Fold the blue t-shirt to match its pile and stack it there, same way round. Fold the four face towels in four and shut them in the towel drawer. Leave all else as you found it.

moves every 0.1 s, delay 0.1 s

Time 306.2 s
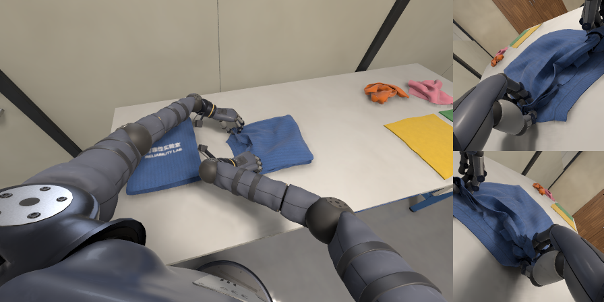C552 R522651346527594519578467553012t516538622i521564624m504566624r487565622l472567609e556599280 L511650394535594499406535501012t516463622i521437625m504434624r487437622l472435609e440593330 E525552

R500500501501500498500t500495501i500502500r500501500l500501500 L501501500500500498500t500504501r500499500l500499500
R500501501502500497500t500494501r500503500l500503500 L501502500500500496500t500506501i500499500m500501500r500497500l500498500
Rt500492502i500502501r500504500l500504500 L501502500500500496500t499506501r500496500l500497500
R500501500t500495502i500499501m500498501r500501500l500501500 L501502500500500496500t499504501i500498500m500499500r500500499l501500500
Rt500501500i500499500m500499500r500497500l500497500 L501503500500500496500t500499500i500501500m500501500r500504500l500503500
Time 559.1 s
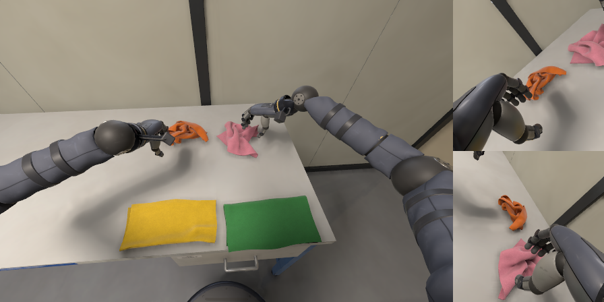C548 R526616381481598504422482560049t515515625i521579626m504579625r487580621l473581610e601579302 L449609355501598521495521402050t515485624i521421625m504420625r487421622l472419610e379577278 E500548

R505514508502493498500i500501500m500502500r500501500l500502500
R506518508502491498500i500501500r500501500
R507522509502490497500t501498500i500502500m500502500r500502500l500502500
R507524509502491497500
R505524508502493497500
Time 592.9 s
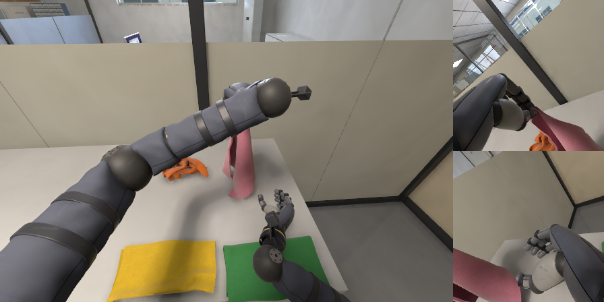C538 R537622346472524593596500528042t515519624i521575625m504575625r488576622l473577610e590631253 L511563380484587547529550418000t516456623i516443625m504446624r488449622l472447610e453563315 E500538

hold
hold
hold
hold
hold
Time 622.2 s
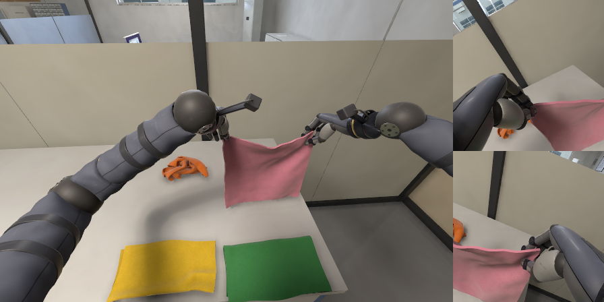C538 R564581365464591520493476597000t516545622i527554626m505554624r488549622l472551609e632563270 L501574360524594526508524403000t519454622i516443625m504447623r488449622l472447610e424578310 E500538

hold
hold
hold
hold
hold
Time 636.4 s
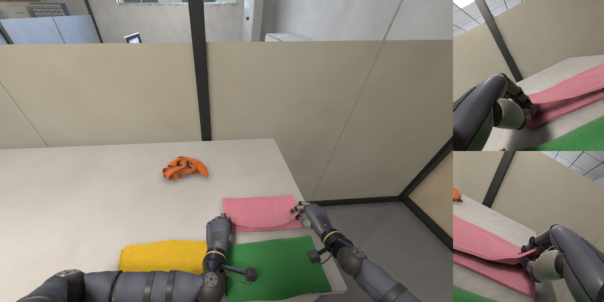C538 R567653350471575560494436577000t516545622i527554626m504554624r488549622l472551609e615616232 L504653338522573564507565424000t519453622i516443626m504448623r488450622l472447609e416619278 E500538

R499498501498500500500t502517492i494487494m500496498r500503500l500503500 L500499501498500500500t499485492i504516494m501502499r500497500l500498500
R500498501497500500500t500500499i494499498m500503500r500507500l499509500 L499498502497500500500t497501499i504505498m500496501r500493500l500495500
R500499501497500500500t499491502i495503499m500505501r500506499l500507500 L499498501497500500500t496511502i503500499m500494502r500493500l500492500
R500498502498500499500t500483503i497510500m500510502r500509499l500512500 L500498501497500499500t494518502i502492499m500488502r500490500l500489500
R500499501497500499500t500486503i498506500m500506501r500507500l500506500 L500499501497500499500t495514502i501496499m500495501r500494500l500494500
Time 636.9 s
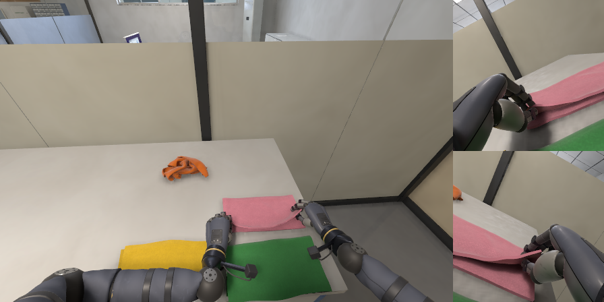C538 R566653350471577557494439579003t515540623i522557625m504558625r488555621l472558609e619612235 L504652338522576561507561421003t517460623i520442625m504443625r488443622l472441609e415619279 E500538

R500498501497500500500t500487501i499510500m500509500r500509500l500510500 L500499501498500500500t498513501i501490500m500491500r500491500l500491500
R500498501497500500500t500497500i500503500m500502500r500506501l500504500 L500499501498500500500t500504500i500496500m500496500l500495500
R499498501497500500500t500494500i500507500m500507500r500510500l501509500 L500498501497500500500t500506500i500493501m500492500r500491500l501491500
R500499500497500500500 L500498500497500500500
R500500494498500500500i500504500 L500499498498500500500m500496500
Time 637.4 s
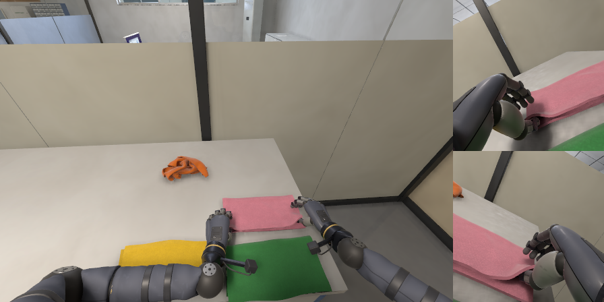C538 R566652351471580552494444582028t515525625i521569625m504569626r488568621l472571610e623607240 L504652339523579557508557418029t515475624i521431625m504431625r488431622l473428610e415618280 E500538

R501499489 L500499495498500500500
R501499486499500500500e507491493 L501500492e499499501
R501500486498500500500e507490494 L501500492499500499500t501500500
R501500486498500500500 L501500493498500499500
R501499487498500500500t500498500i500502500m500502500r500502500l500502500 L500499493498500500500t500502500i500498500m500498500r500498500l500498500
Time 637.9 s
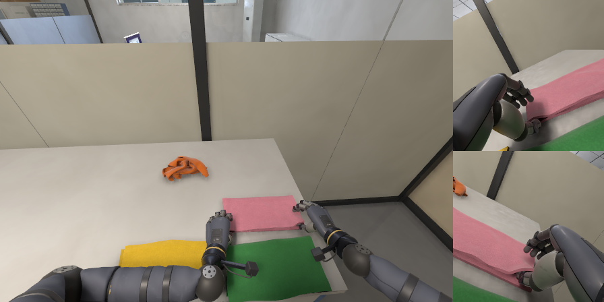C538 R567652345471582550494446584033t515523625i521571625m504571626r488571621l473574609e626603238 L504652335523581554508554416034t515478624i521429626m504429625r488428622l473426610e415618280 E500538

R501490491498500499500 L500490494498500500500t500502500
R500480495497500499500t500497500i500503500m500502500r500503500l500502500 L500480496497500500500t500503500i500497500m500497500r500497500l500497500
R500476497497500500500m500502500l500502500 L500475497497500500500
R500476497497500500500t500497500i500503500m500503500r500503500l500503500 L500476497497500500500t500503500i500497500m500497500r500497500l500497500e499493508
R500476496497500500500t500497500 L500476497497500500500e500493509
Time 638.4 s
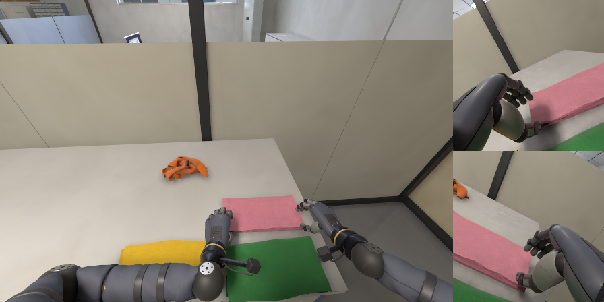C538 R567644341472584546494450586039t515520625i521574625m504574626r488575621l473577609e632594238 L504643332524583550508550414040t515480624i521426626m504425625r488425622l473423610e414617280 E500538

R501477497497500500500 L500477497497500500500e500494508
R500486498 L500486498
L500495499
hold
hold
L498499504
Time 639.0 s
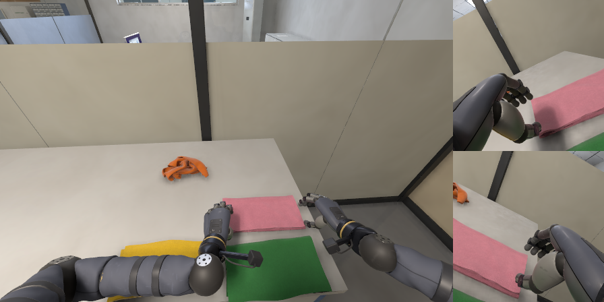C538 R567636339472586543494453588044t515517625i521576625m504576626r487577621l473579609e636585240 L504636331523585548508547412043t515482624i521424626m504424625r487423622l473421610e414615283 E500538

L495499508l500501500
L490499513501500501500
L487498517501500502500t500499500i500501500m500501500r500501500
L485497521501500502500
L483498524501500503500l500501500e487487505
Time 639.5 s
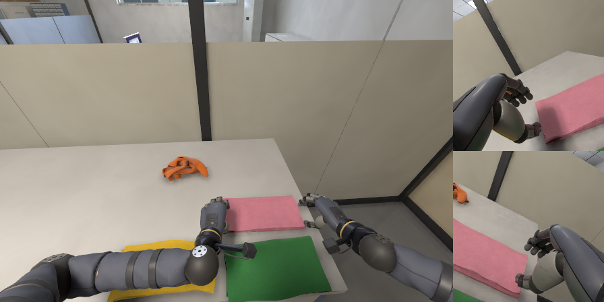C538 R567636339472586544494453588044t515517625i521576625m504576626r487577621l473579609e636585240 L501635337522585548507548413043t515482624i521424626m504424625r487423622l473422610e411612284 E500538

L483498526501500503500m500501500r500501500e488486506
L483498527502500503500i500501500r500501500e489487504
L484499527502500503500t500499500m500501500e491488504
L484499527502500503500t501500500i500501500r500501500l500501500
L485499528502500503500t500495500i500503500m500501500
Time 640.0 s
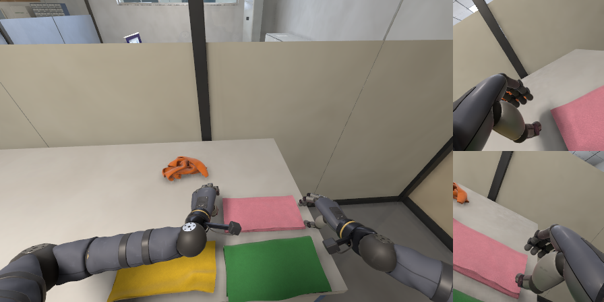C538 R567636339472586544494453588044t515517625i521576625m504576626r487577621l473579609e636585240 L491634351517585551504551414041t515481624i521426626m504425625r488425622l473423610e405605286 E500538

L486500529502500503500t500500501i500501500m499500500r500501500l500501500
L488500529502500503500t500496500i500503500m500502500
L489501529502500504500t500501500i500499500m500501500e501492508
L490504529502500504500e504493509
L491506529503499504500t500501500i500499500r500501500l500501500e506496507
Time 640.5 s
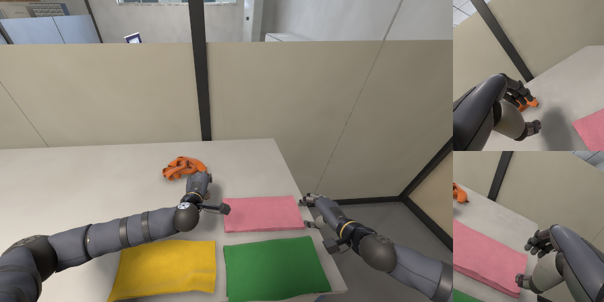C538 R567636339472586544494453588044t515517625i521576625m504576626r487577621l473579609e636585240 L484634367512584553501554416036t515478625i521428626m504427625r488426622l473424610e403601289 E500538

L491508529503499504500e507498506
L491511528503500504500e508500506
L492513527503500503500e510501506
R500499500 L493514527503500503500t500499500m500501500
L495516526503500502500
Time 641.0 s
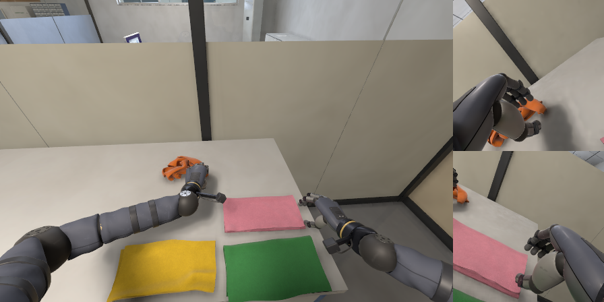C538 R567636339472586544494453588044t515517625i521576625m504576626r487577621l473579609e636585240 L479640383506582558497558418037t515479625i521427626m504427625r488427622l473425610e407600293 E500538

L496518524503499501500t500499500i500502500m501500500r500501500l500501500
L498518519502499501500i500501500m500501500
L499517513502500501500t500499500i500501500m500501500r500501500l500501500
L500514508
L501510505
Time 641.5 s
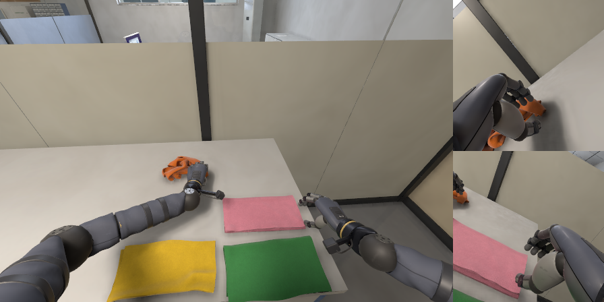C538 R567636339472586543494453588044t515517625i521576625m504576626r487577621l473579609e636585240 L477649395503579561496561421035t515478625i521428626m504428625r488428622l473425610e416603295 E500538

L501504503
L500501500
hold
L499500500
hold
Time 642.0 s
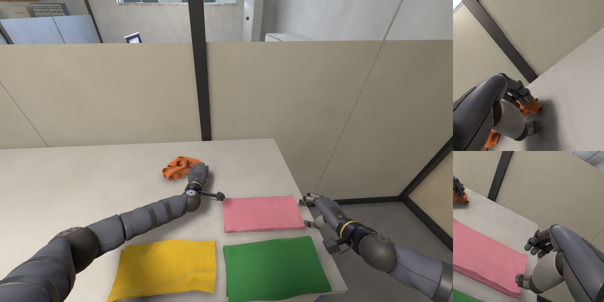C538 R567636339472586544494453588044t515517625i521576625m504576626r487577621l473579609e636585240 L477652396503579561496561421034t515478625i521429626m504429625r488428622l473426610e418605295 E500538

L500501503
L500502506
L499503507
L499503506
R500500500 L499502506
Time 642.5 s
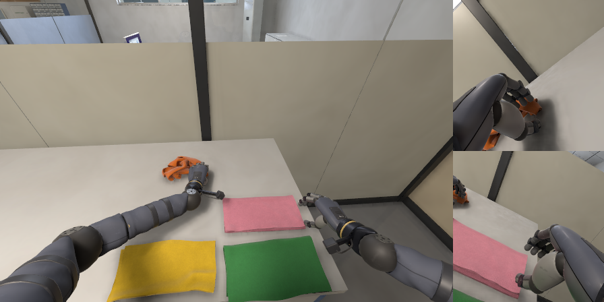C538 R567636339472586544494453588044t515517625i521576625m504576626r487577621l473579609e636585240 L477653399503579561496561421033t515477624i521429626m504429625r488428622l473426610e420605296 E500538

L500501506e504497504
L500501506e504497504
L500501506t499502500e505499503
L500501506e505499502
L501501506t499503500e505499502
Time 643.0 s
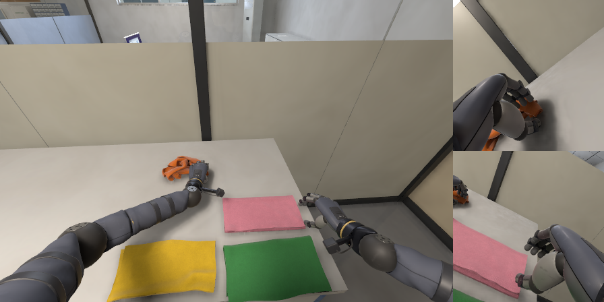C538 R567636339472586544494453588044t515517625i521576625m504576626r487577621l473579609e636585241 L477653402503579561496561421032t515476624i521429626m504429625r488428622l473426610e422604297 E500538

L500501506e505500502
L500501505t500504500e504500502
L500501505t500504501e504499502
L500501505
L500501505
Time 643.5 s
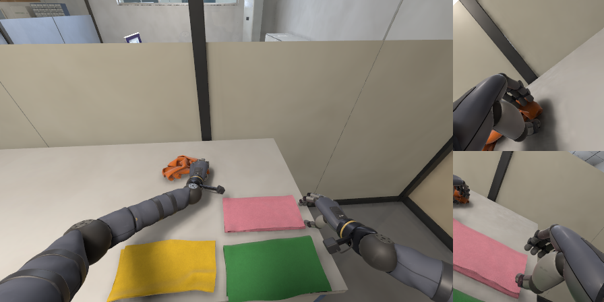C538 R567636340472586544494453588044t515517625i521576625m504576626r488577621l473579609e636585241 L477653405503579561496561421034t515477624i521429626m504429625r488428622l473426610e424603299 E500538

L500501504
L500502503
hold
hold
Lt501501500i500502500r500503500l500503500
L499503499499500500500t501494499i500505499m500501500r500507500l500507500
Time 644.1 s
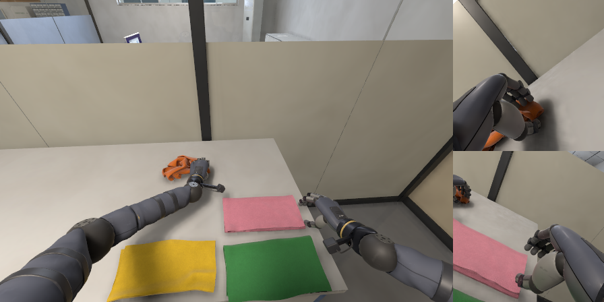C538 R567636340472586544494453588044t515517625i521576625m504576626r487577621l473579609e636585241 L477653406503579561496561421034t515478624i521429626m504429625r488428622l473426610e426603299 E500538

L499503499498500500500t502484497i500509498m500504499
L500502499497500500500t502476493i499513496m500507498
Lt503473490i499515496m500509498r500503500l500503500
L500500499498500500500t502481492i500512497m500508498r500504500l500504500
L499501499498500500500i500510497r500504500l500504500
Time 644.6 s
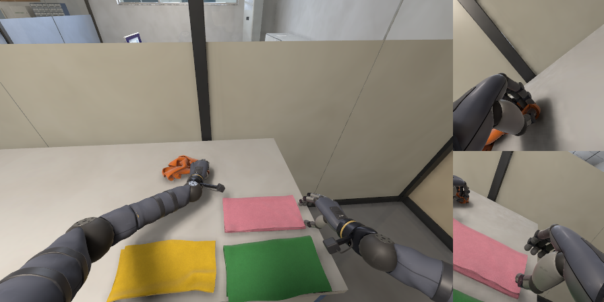C538 R567636339472586543494453588044t515517625i521576625m504576626r487577621l473579609e636585240 L477654406503581559496559419004t516457619i520440623m504436623r488435622l473433610e425602299 E500538

L500501499498500500500t501488495i500511496m500504499r500504500l500504500
L500500499498500500500t501489496i499511497m500503500r500503500l500504500
L500500499t501488495i499512496m500503500r500503500
L500501498499500500500i499513496m500504500r500503500l500503500
Lt502486494i499514495m500504499r500503500
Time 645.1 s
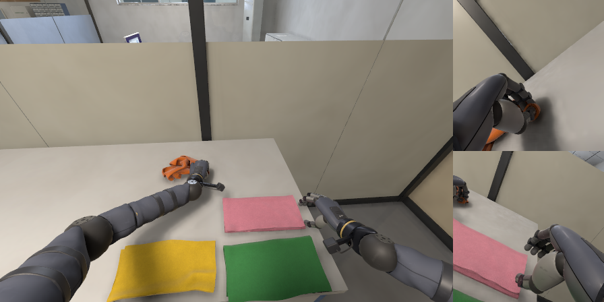C538 R567636339472586544494453588044t515517625i521576625m504576626r487577621l473579609e636585240 L477654405503583556496556417000t516455620i521440624m504441623r488441622l473439610e425601300 E500538

L500500499499500500500i499515495m500504499l500502500
L500501499t502484493i500516495m500504499r500502500
L500501499499500500500t502482491i500517494m501505498l500502500
Lt502481491i499518494m501506498r500502500
L499500499499500500500t502480490i498518493l500502500
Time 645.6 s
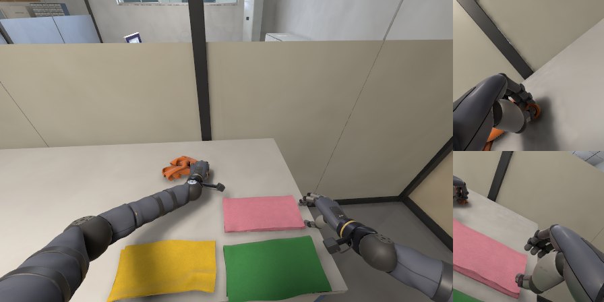C538 R567636339472586544494453588044t515517625i521576625m504576626r487577621l473579609e636585240 L477655404503584554496554416000t517455620i522441625m504442624r488444622l473442610e424601300 E500538

Li499518493m500506498r500502500
L500501499499500500500t503479490i500519493m500507498l500502500
hold
L500500500r500502499
L500500500t502478489i499520492m500508497l500502500
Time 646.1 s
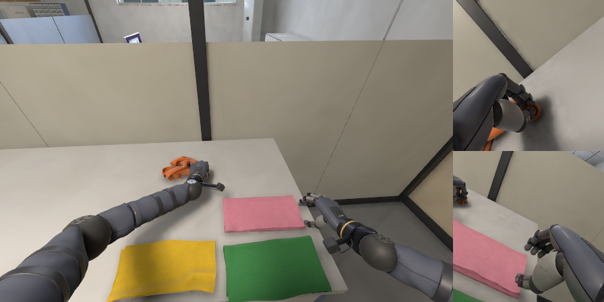C538 R567636339472586544494453588044t515517625i521576625m504576626r487577621l473579609e636585240 L477655404503585553496553416000t516455621i521441626m504443624r488446622l472445610e424601300 E500538

L500500500r500502500
Lr500502500
Lt502477488
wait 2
R498498500499499500500 L499496500
R497497500499499501500 L499492499i495520492
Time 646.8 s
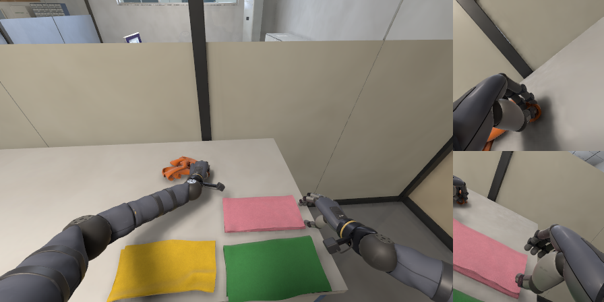C538 R567636339472586544494453588044t515517625i521576625m504576626r487577621l473579609e636585240 L477654404503585553496553415000t518455621i525442626m503445624r487449622l472447610e424601300 E500538

R495495499499499502500 L498488499499500500500
R493493499498499503500t500501500 L497485499498500499500
R491491499497499504500 L497480499t503477488m501506497r500501500l500501500e488486504
R490491499497499504500i500499500m500499500r500499500l500499500 L497476499499501499500i500521491
R489491499497499504500 L496475499499501499500
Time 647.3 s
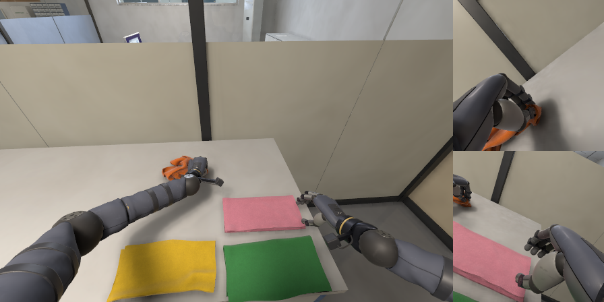C538 R564633339467586540494456590043t515518625i521576625m504576626r487577621l473579609e636583242 L476647403504585552496552415000t516455621i520442626m503446624r487449622l472447610e419597301 E500538

R489491499497499505500 L495476498498501499500
R489493499497500505500 L495475498498501499500
R490494499498500505500 L495475497499501499500
R490493500498501505500 L495475497499501498500
R490494500497502505500 L494476497499501498500e487484500
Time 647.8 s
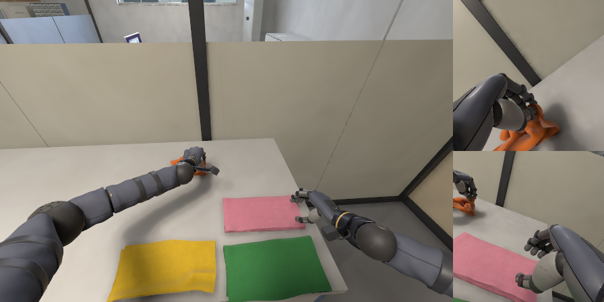C538 R558628338460584535497460592042t515518625i521575625m504575626r488576621l473578609e636583244 L474634402507587550496550413000t518455622i524442626m504446624r488450622l472448610e412589301 E500538

R489495500497502505500 L493476498499501499500
R489494501498502505500 L493477497499501499500
R490495501498503505500 L493477496499501498500
R490495500498504505500 L493476496499501498500
R490495500498504505500 L492476496499501498500
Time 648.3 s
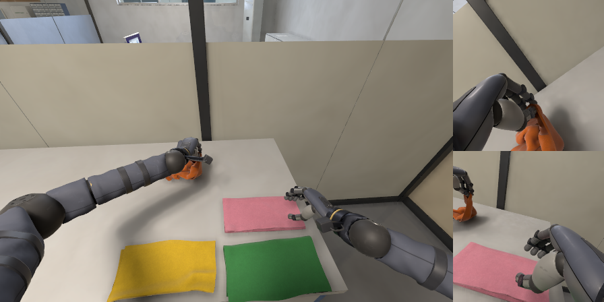C538 R552626339453582533504465594042t515518625i521575625m504575626r488576621l473578609e634587247 L470621400510587548496549413000t518455622i524442626m504446624r488450622l472448610e405582301 E500538

R490496501499504505500 L492475496499501498500e488484498
R490496501499505505500 L493476496e489483498
R490496501498505506500 L493477496499501499500
R491497501499505506500e494510504 L493477495499501498500
R491498501499505505500e493511504 L493476495499501498500
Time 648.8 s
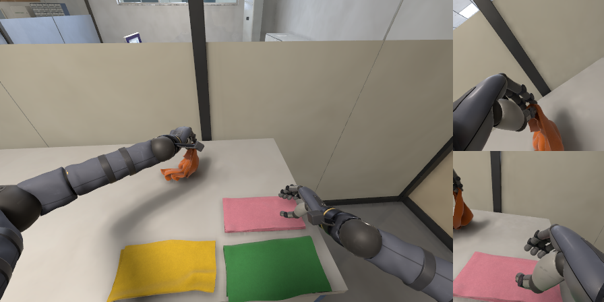C538 R546623339448578535516469594042t515518625i521575625m504575626r488576621l473578609e631594249 L466608398514587547496547412000t518455622i524442626m504446624r488450622l472448610e399574299 E500538

R490497501499504505500 L493476495
R490498500499504505500 L494476495500501499500
R491498500499505505500 L495476495
R492498501499504505500 L495476495500501499500
R492499501499504505500 L495476494500501498500
